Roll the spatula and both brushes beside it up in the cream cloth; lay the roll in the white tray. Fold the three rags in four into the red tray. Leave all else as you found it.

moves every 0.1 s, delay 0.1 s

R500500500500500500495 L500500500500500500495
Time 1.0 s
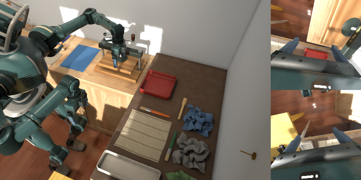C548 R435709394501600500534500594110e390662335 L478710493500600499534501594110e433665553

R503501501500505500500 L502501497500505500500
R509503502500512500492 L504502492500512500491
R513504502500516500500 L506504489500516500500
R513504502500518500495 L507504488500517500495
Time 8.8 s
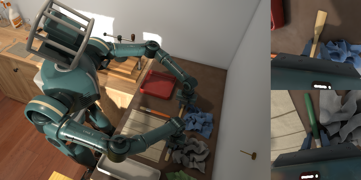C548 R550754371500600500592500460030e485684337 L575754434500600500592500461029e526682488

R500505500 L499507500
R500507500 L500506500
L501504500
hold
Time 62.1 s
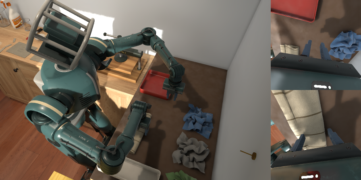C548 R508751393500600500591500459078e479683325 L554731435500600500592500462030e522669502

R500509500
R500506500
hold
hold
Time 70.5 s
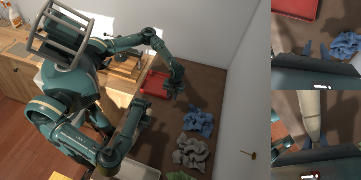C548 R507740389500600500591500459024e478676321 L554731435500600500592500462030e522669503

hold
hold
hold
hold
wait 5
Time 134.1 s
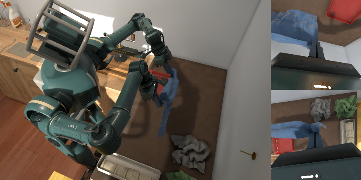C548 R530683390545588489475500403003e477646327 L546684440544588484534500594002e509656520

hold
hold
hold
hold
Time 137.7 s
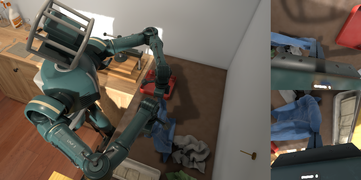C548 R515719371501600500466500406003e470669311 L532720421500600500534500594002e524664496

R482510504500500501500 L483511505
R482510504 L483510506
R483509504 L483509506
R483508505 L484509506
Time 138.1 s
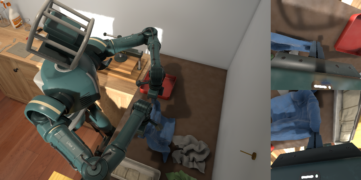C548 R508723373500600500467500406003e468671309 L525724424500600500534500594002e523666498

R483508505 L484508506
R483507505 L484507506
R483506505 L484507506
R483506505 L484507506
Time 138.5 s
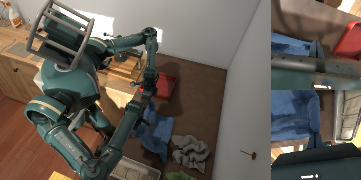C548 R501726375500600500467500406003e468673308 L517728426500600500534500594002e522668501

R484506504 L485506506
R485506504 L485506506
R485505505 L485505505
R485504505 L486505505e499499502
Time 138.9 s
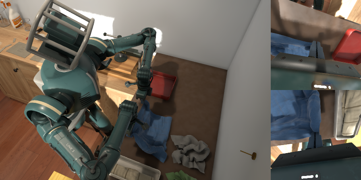C548 R494729378500600500466500406003e467675307 L511730428500600500534500594002e522670502

R486504504 L487505506
R487504504 L488504505
R492502502 L493502503
hold
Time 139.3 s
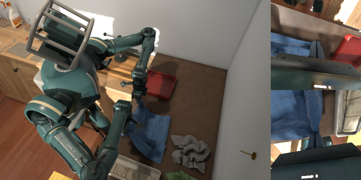C548 R489730380500600500467500406003e467676308 L506732430500600500534500594002e521670503

hold
hold
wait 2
R505499497e500495500 L506498498
R511497495 L511497496
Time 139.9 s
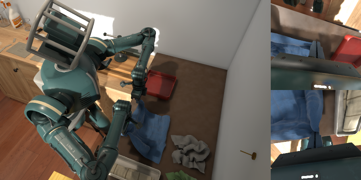C548 R489730379500600500467500406003e467675307 L506732430499600500534500594002e521670503

R514497493 L514497495
R515497493 L515497494
R515498492 L515498493
R516499492 L516498493
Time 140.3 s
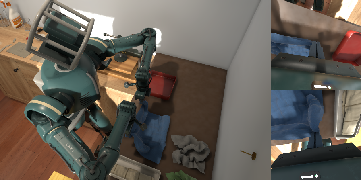C548 R495729376500600500467500406003e467674307 L512731427499600500534500594002e522669501

R517500492500500502500 L517499493501500502500
R517501492501500504500 L517501493501500504500
R517502492501500505500 L516502493502500504500
R516502492501500506500 L516502493502500504500
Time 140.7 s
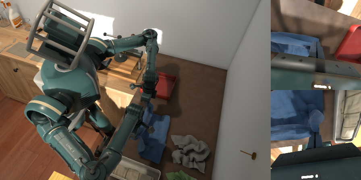C548 R502730373495600502467500406003e467675307 L519731424495600502534500594002e524670498

R516503492502500505500 L516503493502500505500
R517504492502500505500 L516504493502500506500
R517505492501500505500 L516505493502500505500
R517506493501500505500 L516506493502500505500e503500485
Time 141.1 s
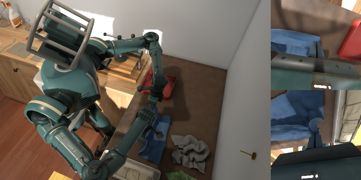C548 R509732370487599505467500406003e469676309 L525733421487599504534501594002e525672492

R517507493502500506500 L516507493502500505500
R516507493502500506500 L516507493502500505500
R516507493501501505500 L515508494502500505500
R515509493501500505500 L514508494502500505500
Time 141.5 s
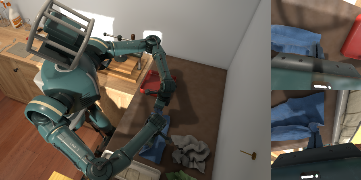C548 R516735367478597508466500406003e472679313 L532736418478597507534501594002e527673486

R514510493502500505500 L514509494502500505500
R514510493502500505500 L513510494502500505500
R513510494501500505500 L512511495502500505500
R512511495501500505500 L512511495502500505500
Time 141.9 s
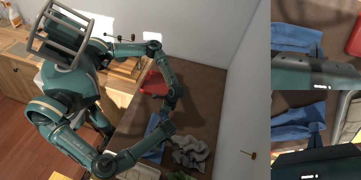C548 R522739364471595511467500406003e475681317 L538741415471595510534501594002e528676479

R512512495501500505500 L510511496502500505500
R511512495502500505500 L509512496502500505500
R509511496502500505500 L509512496502500505500
R508511496501500505500 L508512497502500505500
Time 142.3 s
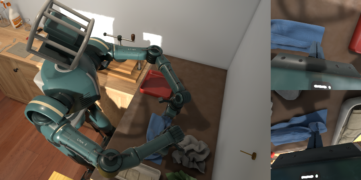C548 R526745362462591514467500406003e479684324 L542746413462592513534501594002e528680471

R508512497 L507512497502500503500
R507511498500500501500 L506511498
R504507498
L502502500500500500500
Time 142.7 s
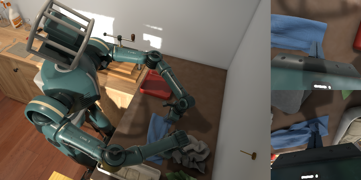C548 R529749361460591514467500406003e481687329 L544750412460591514534500594002e528683466

hold
hold
hold
R498492501499501499500 L498493501500500498500
R495485502499501497500 L496485502499500496500
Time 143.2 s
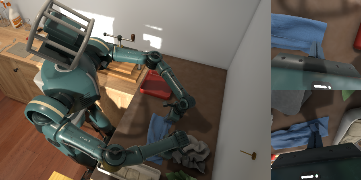C548 R529749361460591514467500406003e480686328 L544750412460591514534500594002e528683467

R493481502499500495500 L495481503498500495500
R493481502498500495500 L495481504498500496500e501485516
R493480503498500496500 L495480504499500496500
R492479503498500496500 L493479504499500495500
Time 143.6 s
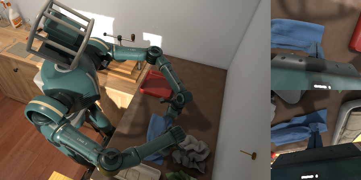C548 R526741362467594512466500406003e477681321 L542742413467594512534500594002e528676474

R491478503498500496500 L492478504499500495500
R490477503498500495500 L492477504498500495500
R489477503498500495500 L491477504498500495500
R489477504498500495500 L490477505499500495500
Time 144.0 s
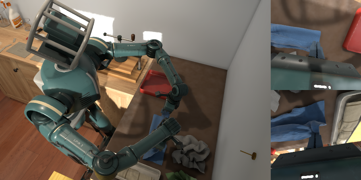C548 R522730364475596509466500406003e474676315 L538731415475596508534501594002e528671481

R489476504498500495500 L489477505499500494500
R488476504498500495500 L489476505499500494500
R487476504498500495500 L488476505499500495500
R486476504498500495500 L487476505498500495500e496485512
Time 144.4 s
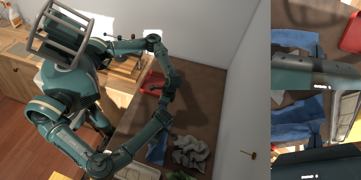C548 R517720366482598506466500406003e471670312 L534722417483598506534500594002e527666487

R485477504498500495500 L487476506498500494500e495484513
R485477505498500495500 L486477506499500494500e495486512
R485477505498500495500 L485477506499500495500e495488511
R484477505497500494500 L485478506498500495500e495489510
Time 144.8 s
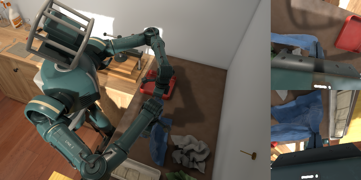C548 R511710368491600504466500406003e468665309 L528711419491600503534500594002e525660492

R483478505497500494500 L484478506498500494500e494487511
R483479505498500495500 L483479507499500494500
R482480505498500495500 L482480507499500494500
R481481505497500494500 L482481507498500494500
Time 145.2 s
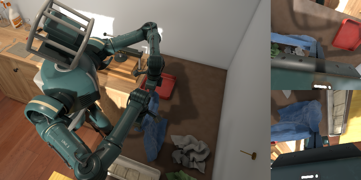C548 R503699371501600500466500406003e465659307 L519701422501600499534500594002e522655497

R481483505497500494500 L482483507498500494500
R481484506497500494500 L481484507498499494500
R480487506497500494500e495484500 L481486507499499494500
R480488506498500494500 L481488508499500493500
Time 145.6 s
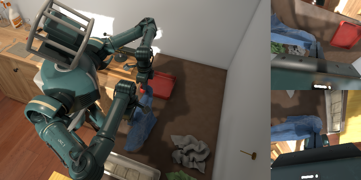C548 R495693374510599496466500406003e463652307 L512694425510599496534501594002e519650500

R480491506498500495500 L481491507498500494500
R481493506497500495500 L481493507498500494500
R482495505497500495500 L482495507499500494500
R484497505498500496500 L484497506499500495500
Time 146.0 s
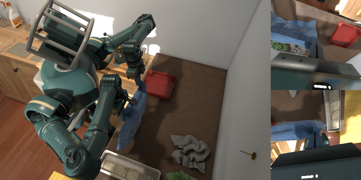C548 R486689377520598493466500406003e462647308 L503691428521598492534500594002e517646502

R490499503499500497500 L491499503
L498500502
hold
hold
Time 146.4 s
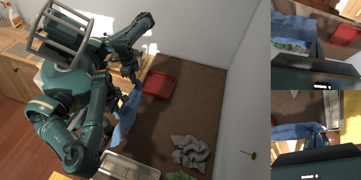C548 R484689378523597492467501406003e462646308 L501690429523597491534501594002e517646502

hold
hold
hold
hold
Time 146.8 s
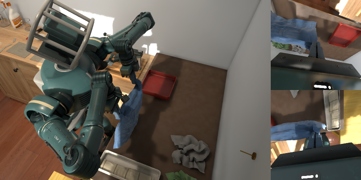C548 R484689378523597492467501406003e462646308 L501690429523597491534501594002e517646502

hold
hold
hold
hold
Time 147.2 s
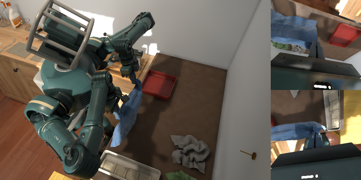C548 R484689378523597492467501406003e462646308 L501690429523597491534501594002e517646502

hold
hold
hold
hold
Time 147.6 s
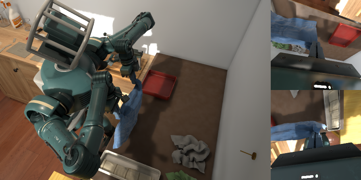C548 R484689378523597492467501406003e462646308 L501690429523597491534501594002e517646502

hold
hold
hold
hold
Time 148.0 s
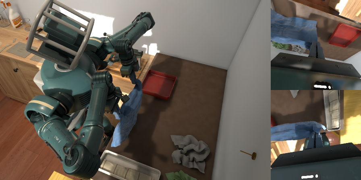C548 R484689378523597492467501406003e462646308 L501690429523597491534501594002e517646502

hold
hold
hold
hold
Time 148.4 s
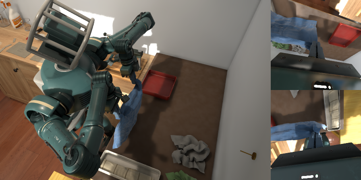C548 R484689378523597492467501406003e462646308 L501690429523597491534501594002e517646502

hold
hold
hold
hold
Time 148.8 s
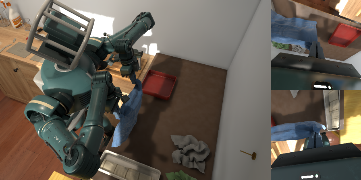C548 R484689378523597492467501406003e462646308 L501690429523597491534501594002e517646502

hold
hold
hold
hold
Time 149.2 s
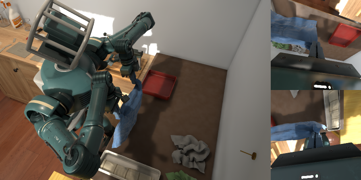C548 R484689378523597492467501406003e462646308 L501690429523597491534501594002e517646502

R501506500500500502500 L501506501501499501500
R503512501500500504500 L503512502502499503500
R505516501501500505500 L506516502502500504500
R506517500501500505500 L507516501502500504500
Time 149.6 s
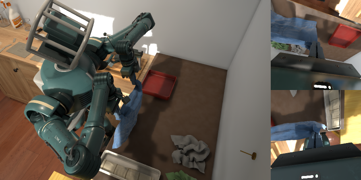C548 R484692378520598493467500406003e463649308 L501693429520598492534500594002e517648503

R507516499501500504500 L508516501502500504500
R509516498501500504500 L510517500502500504500
R511517498501501505500 L511517499502500504500
R512517497501501505500 L513517499502500504500
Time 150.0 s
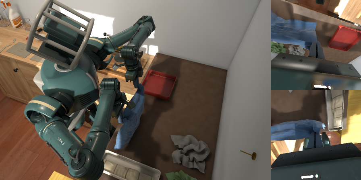C548 R488699378515599495467500406003e465654308 L505700429514599494534501594002e519654504

R512516497501500504500 L514516498502499504500
R513515496501500504500 L514515498502499504500e502506498
R514515495501500504500 L515515497502500504500
R515515495501500504500 L516514497502500504500
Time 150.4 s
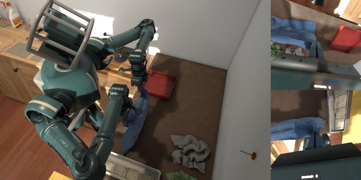C548 R494706377508600498466501406003e465660307 L511708428508600496534501594002e520657503

R515514495500500504500 L516514497502500503500
R516514495500500504500 L516514496502500503500
R516513495501500503500 L516513496502500503500
R516513494501500503500 L517513495502500503500
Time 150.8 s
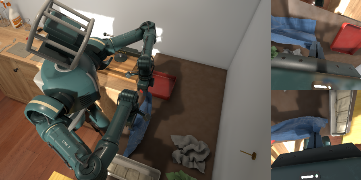C548 R500711375503600499466500406003e467664308 L517713426503600498534501594002e521661501

R517512494500500504500 L518512495502500503500
R517512494500500504500 L518512496502500503500
R517512494501500503500 L518512496502500503500
R517511494501500503500 L517511495502499503500
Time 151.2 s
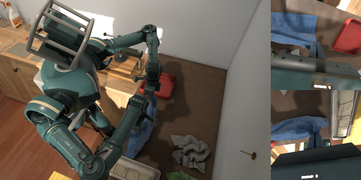C548 R507716373498600501466500406003e468667309 L524718424499600500534500594002e523664498

R517511494500500503500 L518510495501499503500
R518511493500500503500 L518511495501500503500
R517510494501500503500 L517510496502500503500
R517510494501500503500 L517509495502500503500
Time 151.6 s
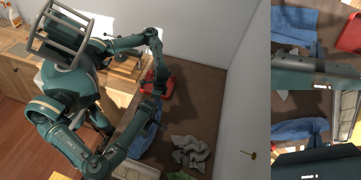C548 R514720370494600502466500406003e470670311 L531722421494600501534501594002e525666494

R517509493500500503500 L517509495502500503500
R517509493500500503500 L517509495e504502487
R516509494500500503500 L517509495501500502500e503500489
R516509494500500503500 L517508496501500503500
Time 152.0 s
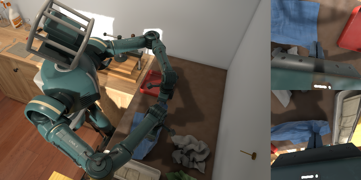C548 R522724367490599504466500406003e473672314 L539726418490599503534500594002e526667489

R516508494501500502500 L516507496501500503500
R516507494501500502500 L515507496502500502500
R515507494500500502500 L515507496502500502500
R514507494500500503500 L515507496501500502500
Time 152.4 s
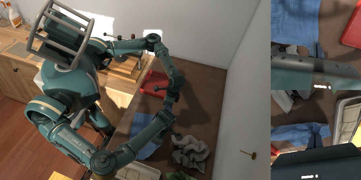C548 R528727365487599505466501406003e476673317 L545728416487599505534500594002e527669484

R513506495 L514506496501500502500
R512505495500500502500 L512505496501500502500
R507504496 L508504498
hold
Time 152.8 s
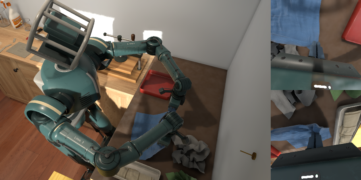C548 R533729363484598506466500406003e478674321 L550730414483598505534501594002e528670479

hold
R500501499
R500501499 L500501501
R497500499499499500500 L495500501501499499500
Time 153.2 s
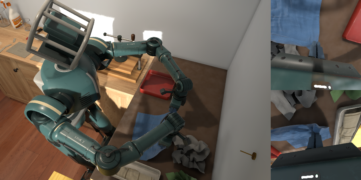C548 R533729363484599506466500406003e478674321 L550730414484599505534501594002e528670479

R494500499499499499500 L489500502500499498500
R491500499499499498500 L487500503500499497500
R490500499499499497500 L486500502500499497500
R490501500499499497500 L485501502500498498500
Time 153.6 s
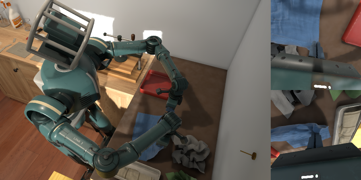C548 R530729363487599505468500405003e476674317 L545730415487599505533500595002e528670483

R489502500499499498500 L484502503499498498500
R488503500499499498500 L483503503499499497500
R488503500499498497500e493496490 L482504503500499497500
R488504500499498497500e492497490 L482505503500498497500e498496508
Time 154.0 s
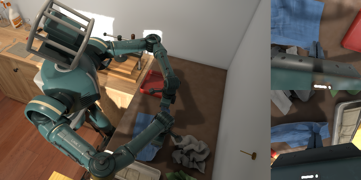C548 R525730364492600503470500405003e473673313 L537731416492600503531500595002e527670488

R488505500499499498500 L482505502500498497500e498495508
R487506500499499497500 L482506502499499497500
R486507500499499497500 L482508503499499497500
R487506501499499497500 L483507503500498497500
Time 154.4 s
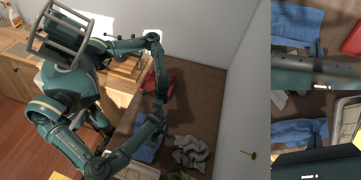C548 R519732364497600502472501404003e469674309 L529733417497600501528500596002e526669491

R487508501499498497500 L483508503500498497500
R486509500499498497500 L483509503500499497500
R486510500499499497500 L483510503499499497500
R487510501499499497500 L484511502499498497500
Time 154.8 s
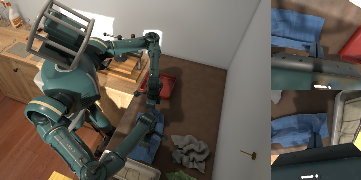C548 R513736365502600500474501403003e466676306 L521737418502600499526500597002e525671492

R488510501499498497500 L485512502500498497500
R488511501499498497500 L485512503500498497500
R488512501499499497500 L486512503499498496500
R489513501499499497500 L487513502499499496500
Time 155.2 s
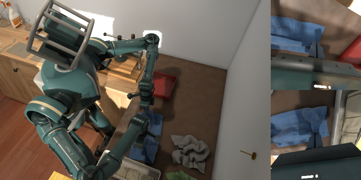C548 R508741366507600499476501403003e463678304 L515742419507600498523500597002e525673493

R490513501499498497500 L488514502500499497500
R490513500499498497500 L489514502500498497500
R491513500499499497500 L491514502500498497500
R493513501498499497500 L492514502499499497500
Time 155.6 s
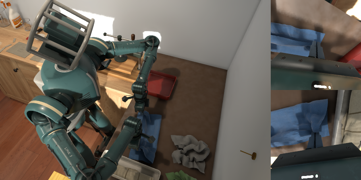C548 R504746366512599498479501402003e461681303 L510748420512599497521500598002e526677492

R494512500498499498500 L494512501499499497500
R497508500499499499500 L497508501
hold
hold
